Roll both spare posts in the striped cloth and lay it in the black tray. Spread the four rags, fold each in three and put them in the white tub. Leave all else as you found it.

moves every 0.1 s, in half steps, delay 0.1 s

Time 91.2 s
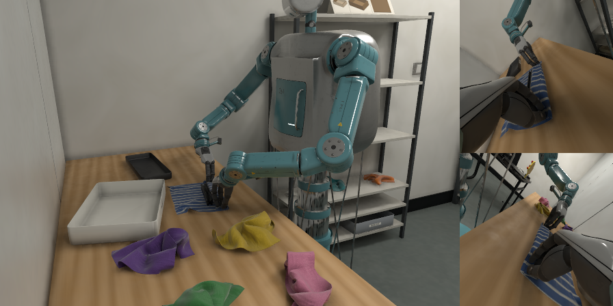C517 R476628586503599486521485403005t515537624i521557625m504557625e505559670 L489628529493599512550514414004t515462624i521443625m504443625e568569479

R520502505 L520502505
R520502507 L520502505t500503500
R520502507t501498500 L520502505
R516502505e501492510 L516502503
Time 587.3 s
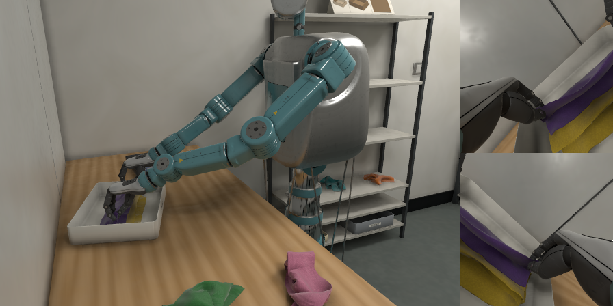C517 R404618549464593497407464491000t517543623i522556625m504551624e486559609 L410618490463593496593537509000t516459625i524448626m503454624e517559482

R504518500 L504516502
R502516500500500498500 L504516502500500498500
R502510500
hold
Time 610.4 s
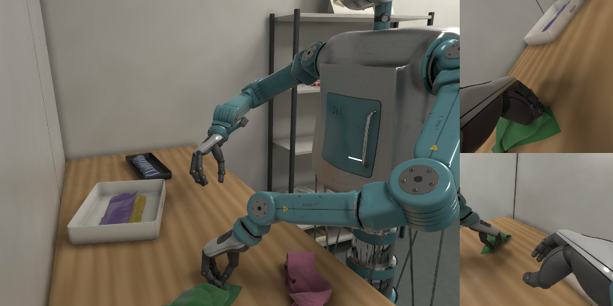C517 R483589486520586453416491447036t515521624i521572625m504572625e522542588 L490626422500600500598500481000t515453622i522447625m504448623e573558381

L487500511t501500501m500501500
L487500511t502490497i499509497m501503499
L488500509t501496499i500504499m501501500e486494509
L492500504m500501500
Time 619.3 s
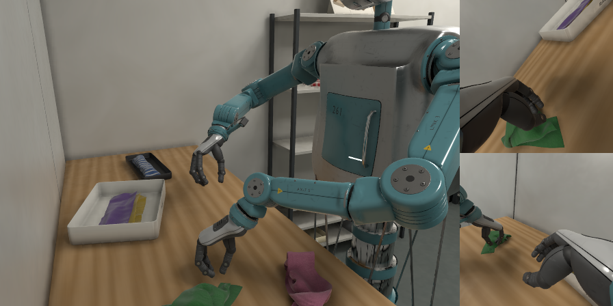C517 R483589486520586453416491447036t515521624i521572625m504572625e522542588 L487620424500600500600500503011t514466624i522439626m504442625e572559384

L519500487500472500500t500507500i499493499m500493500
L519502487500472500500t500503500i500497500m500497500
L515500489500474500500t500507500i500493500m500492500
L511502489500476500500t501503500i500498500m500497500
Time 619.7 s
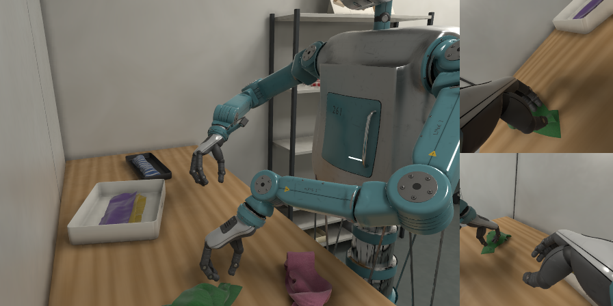C517 R483589486520586453416491447036t515521624i521572625m504572625e522542588 L492620421500600500597500525024t514473624i521433625m504434625e575562384

L508504494500480500500t501507500i500493500m500492500e498504506
L504508496498486500500t500503500i500498500m500497500
L502514498498490500500t500505500i500495500m500495500
L502522498500494498500
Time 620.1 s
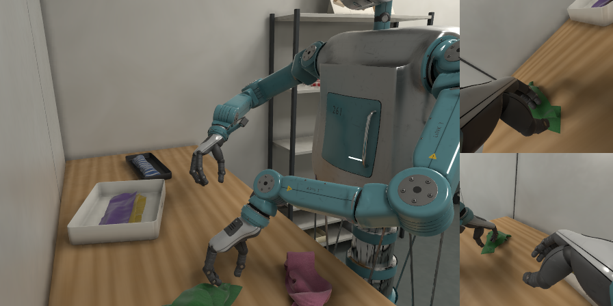C517 R484589486520586453416491447036t515521624i521572625m504572625e522542588 L493621419500600500592500539036t515478624i521428625m504427625e575563385

L502526498500496498500
L500528498500496500500
L500528500500496500500
L500524500500496500500t500499500i500502500m500501500
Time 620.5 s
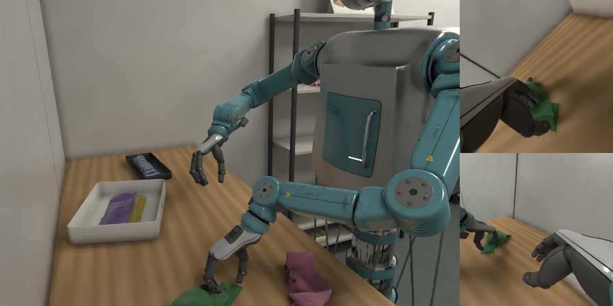C517 R483589486520586453416491447036t515521624i521572625m504572625e522542588 L494625419500600500591500542041t515481624i521425625m504425625e576565388

L502514500t500496500
Lt500498500m500501500
L504506500t500498500
L504506502t501492499i499506499m500503500
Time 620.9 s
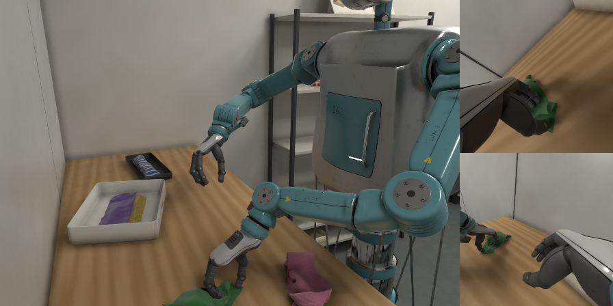C517 R484589486520586453416491447036t515521624i521572625m504572625e522542588 L493628419500600500590500544037t515479624i521427625m504426625e576566389

Lt501483496i499511498m500505499
L504506502t502476493i499516496m501508498
Lt502480494i500514497m501508499
L504502502t501488497m500507500
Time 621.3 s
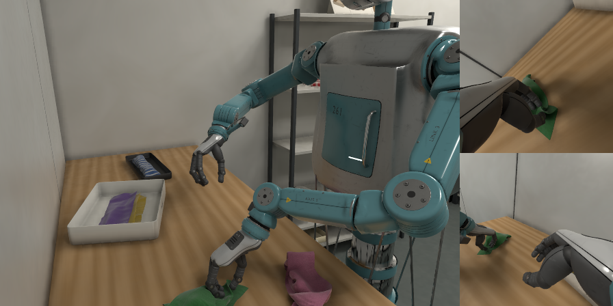C517 R484589486520586453416491447036t515521624i521572625m504572625e522542588 L494629419500600500590500544015t516464621i521436623m504431623e576566389

Lt500494499i500506499m500505500
L504502500t500496500m500504500
L502502500t500500501i500504500
Lt499501501i500503500m500502501
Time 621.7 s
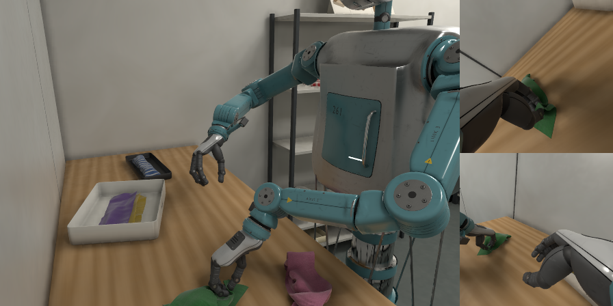C517 R484589486520586453416491447036t515521624i521572625m504572625e522542588 L495629419500600500590500544001t517456620i521441623m504439623e576566389

L502502502t499503502i500502500m500501501
hold
L504502502t499503501i500501500
Lt500497500i500504500m500502500
L504502502t500497499
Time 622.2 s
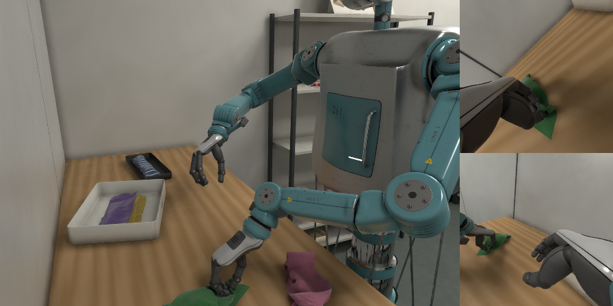C517 R484589486520586453416491447036t515521624i521572625m504572625e522542588 L495629419500600500590500544004t516460622i521443624m504440624e576566389

Lt501490497i499507498m500504499
L504502500t501488496i499508497m500505499
L504500500t502484493i499511495m500506498
Lt502484493i500512495m500506498
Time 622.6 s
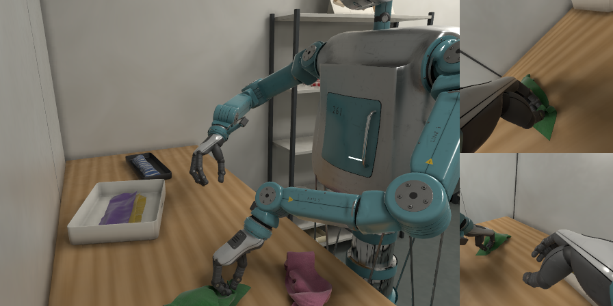C517 R484589486520586453416491447036t515521624i521572625m504572625e522542588 L495629420500600500590500544000t516459622i520444624m504442624e577566389

L502498500t502482492i500513495m500506498
L502496502i499514495
Lm500506498
Lt502481492i499515494
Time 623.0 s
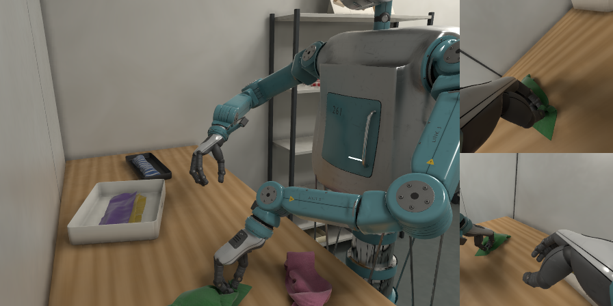C517 R483589486520586453416491447036t515521624i521572625m504572625e522542588 L496628420500600500590500544000t516458622i521444624m504444624e577566388

Lm500506498
Lt503480491
Li499515493
L498498500t502479491m501506497
R498500502498500498500 L496486498500500502500
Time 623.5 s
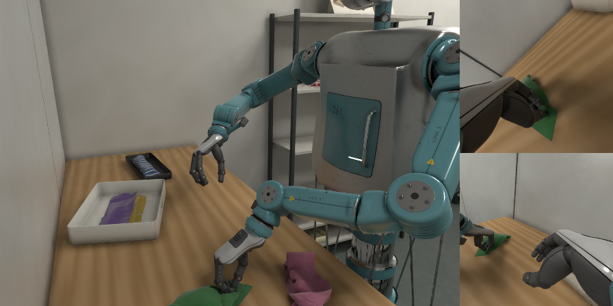C517 R483589486520586453416491447036t515521624i521572625m504572625e522542588 L496628420500600500590500544000t516458623i522444625m504445624e577566388

R494500502496500496500 L494472498500502502500
R494500502494500496500 L494462496498502502500m500507497
R494502502494498494500 L492458496498504504500
R494502504494498494500 L490454497498504504500e491482482
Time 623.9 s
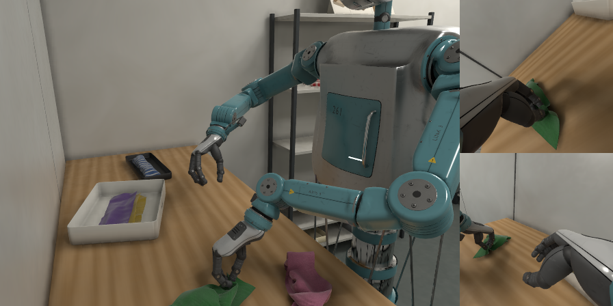C517 R483589486522584451415492447036t515521624i521572625m504572625e522541588 L495622419499600499590501543000t517458623i523444625m504445624e577565387

R492500504492500494500 L490450497498504504500i497517494e489478483
R492500504492500494500 L492446498498504502500
R492502504492500492500 L492444498498504502500i498517493
R492502504492498492500 L494442500498504504500t503478490i500517493m501507497
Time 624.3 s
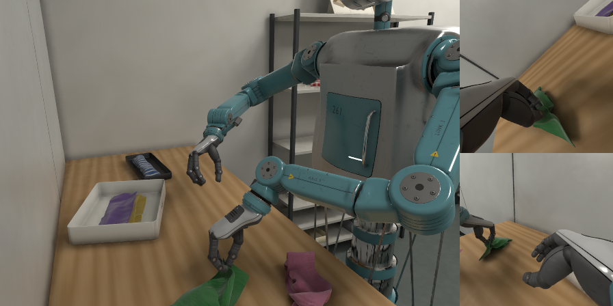C517 R481589487526580446415492447036t515521624i521572625m504572625e522540589 L493611419496600498592504540000t515459623i520444625m504446624e575561384

R492502502492498492500 L496438500498504504500
R492500504492498492500 L498436502498508504500
R492500504490498493500 L498434502498510504500
R490498505490498493500 L500432502498510504500t502477490e491472480
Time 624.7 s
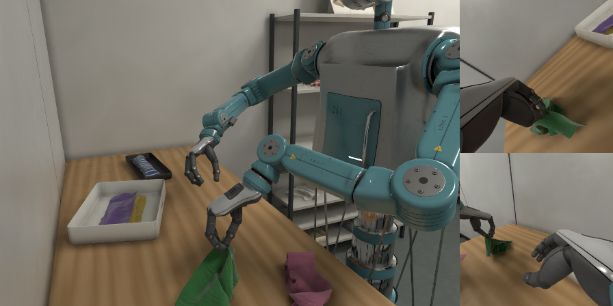C517 R480589487531576442416494446036t515521624i521572625m504572625e522539589 L492600419493600497593507537000t516459623i525446625m504446624e574558381

R490498505489498491500 L498428504500510504500e489468481
R492496502491498490500 L498428504500512504500m500507497e487470483
R492494502489498491500 L498428506498512504500i495515493e485472487
R492494504489496491500 L498428506498510504500
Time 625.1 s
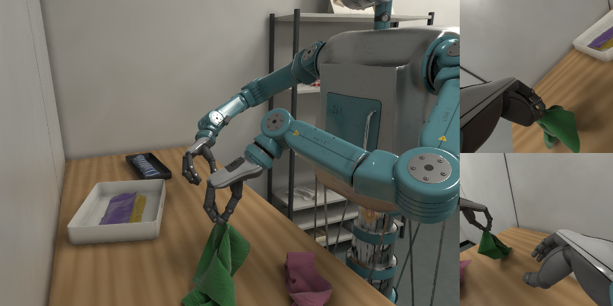C517 R478588488537569437416495446036t515521624i521572625m504572625e522540588 L492584420489599497595511528000t515458623i525447625m504446625e572552377

R492494504489496491500 L496428506498510504500
R492496504491498490500 L498432508498512502500i498516493
R492496502491498490500e498508492 L500434508500512502500
R492496502492496492500 L503436512500510502500
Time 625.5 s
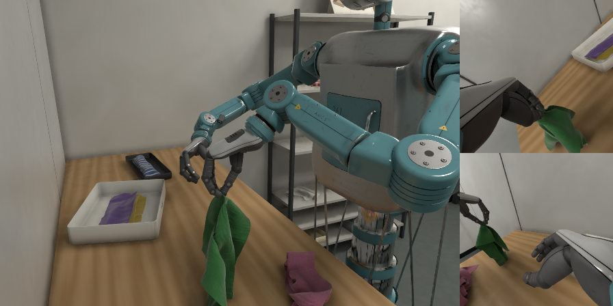C517 R477587489543561433417497444036t515521624i521572625m504572625e523544587 L491569421487599497597514520000t513458623i520446625m504446625e569546375

R492496502492496492500 L505438514500510502500
R492498504491498490500 L509442518500510502500t505477490
R492496504491498490500 L511444519500510502500
R494498502492496492500 L513448521500508502500
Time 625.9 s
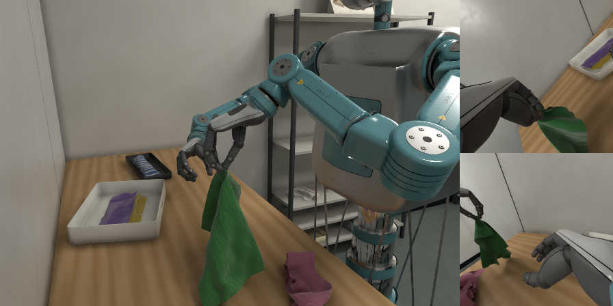C517 R475586489548554431418498442036t515521624i521572625m504572625e523546585 L493556424485599498598515513000t513458623i520446625m504446625e566541374

R494496502492496492500 L515450521500508502500i500517492m501508496e484472501
R494498502494498492500 L515454521500508502500
R494498502494498494500 L515458521500508500500
R494498502494498494500 L513462521500508500500i496515493
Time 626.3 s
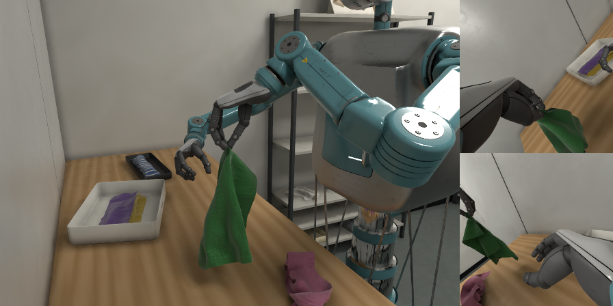C517 R474585490552548429420500441036t515521624i521572625m504572625e522548583 L496546429483599499598517507000t514457623i525447625m505446625e562536375

R494498502494498494500 L511466517500506500500
L507480510500504500500
hold
hold
